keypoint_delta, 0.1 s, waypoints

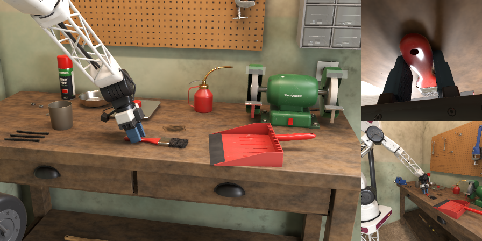R -149 533 1266, 34 93 -9, 24 1 97, 30. Camera 551, 0 35 94, 100 0 0

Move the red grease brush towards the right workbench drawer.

R499490495509500529495500471
